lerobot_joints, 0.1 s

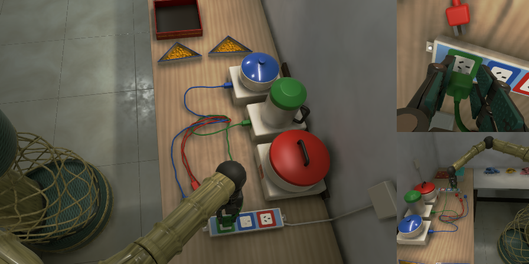R joints 105 50 53 84 -90 -78 135, 810 -484 102, -7 -29 -95, 98 -21 -1, 33. Torso joints 695. Camera 661 -609 1092, 14 41 -90, 95 -32 1
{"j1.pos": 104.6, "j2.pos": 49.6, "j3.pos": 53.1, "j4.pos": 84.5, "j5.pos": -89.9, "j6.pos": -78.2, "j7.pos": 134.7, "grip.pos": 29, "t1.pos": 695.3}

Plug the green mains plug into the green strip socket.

{"j1.pos": 104.0, "j2.pos": 49.7, "j3.pos": 52.8, "j4.pos": 84.3, "j5.pos": -89.8, "j6.pos": -77.2, "j7.pos": 135.0, "grip.pos": 21, "t1.pos": 695.4}
